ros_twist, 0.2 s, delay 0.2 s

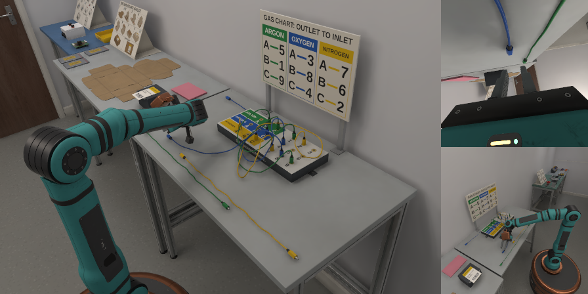R 488 394 940, -18 80 -57, -98 -22 0, 26. Base. Camera 20 -823 1717, 41 71 -57, 83 -55 -8

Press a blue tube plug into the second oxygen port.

twist: {linear: {x: 0.002, y: 0.001, z: -0.074}, angular: {x: 0.00, y: 0.00, z: 0.00}}
gripper: {position: 0.026}
cmd_vel: {linear: {x: 0.000, y: 0.000}, angular: {z: 0.00}}
